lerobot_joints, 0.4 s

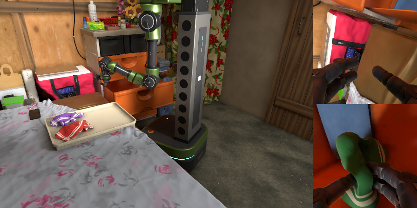R joints 16 -4 72 79 -78 76, 446 -129 427, 17 56 -81, -40 -71 -58, 5, tips 0 -14 143, 12 8 146, -12 8 146. L joints 19 -6 120 17 -101 -28, 532 267 660, 81 -29 -52, -53 2 -85, 21, tips 0 20 145, 12 -18 147, -12 -18 147. Torso joints 368. Base. Camera -716 1376 1192, 50 -76 -41, -84 -54 0
{"right_j1.pos": 15.7, "right_j2.pos": -4.2, "right_j3.pos": 71.6, "right_j4.pos": 79.4, "right_j5.pos": -77.8, "right_j6.pos": 75.6, "right_grip.pos": 4, "right_thumb_x.pos": 0.0, "right_thumb_y.pos": -13.6, "right_thumb_z.pos": 142.6, "right_index_x.pos": 11.5, "right_index_y.pos": 8.3, "right_index_z.pos": 145.7, "right_middle_x.pos": -11.5, "right_middle_y.pos": 8.1, "right_middle_z.pos": 145.9, "left_j1.pos": 19.4, "left_j2.pos": -6.1, "left_j3.pos": 119.7, "left_j4.pos": 17.1, "left_j5.pos": -101.4, "left_j6.pos": -27.7, "left_grip.pos": 16, "left_thumb_x.pos": 0.0, "left_thumb_y.pos": 19.6, "left_thumb_z.pos": 145.3, "left_index_x.pos": 11.5, "left_index_y.pos": -18.1, "left_index_z.pos": 146.5, "left_middle_x.pos": -11.5, "left_middle_y.pos": -18.4, "left_middle_z.pos": 146.5, "t1.pos": 368.0, "forward.pos": 0.0, "left.pos": 0.0, "turn_left.pos": 0.0}

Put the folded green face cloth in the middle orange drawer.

{"right_j1.pos": 18.8, "right_j2.pos": -4.5, "right_j3.pos": 73.0, "right_j4.pos": 71.1, "right_j5.pos": -79.5, "right_j6.pos": 78.6, "right_grip.pos": 0, "right_thumb_x.pos": 0.0, "right_thumb_y.pos": 7.6, "right_thumb_z.pos": 131.9, "right_index_x.pos": 11.5, "right_index_y.pos": -10.9, "right_index_z.pos": 135.9, "right_middle_x.pos": -11.5, "right_middle_y.pos": -12.0, "right_middle_z.pos": 135.4, "left_j1.pos": 19.4, "left_j2.pos": -6.1, "left_j3.pos": 119.7, "left_j4.pos": 17.1, "left_j5.pos": -101.4, "left_j6.pos": -27.7, "left_grip.pos": 16, "left_thumb_x.pos": 0.0, "left_thumb_y.pos": 19.7, "left_thumb_z.pos": 145.3, "left_index_x.pos": 11.5, "left_index_y.pos": -17.9, "left_index_z.pos": 146.6, "left_middle_x.pos": -11.5, "left_middle_y.pos": -19.1, "left_middle_z.pos": 146.2, "t1.pos": 368.0, "forward.pos": -0.1, "left.pos": 0.0, "turn_left.pos": 0.0}
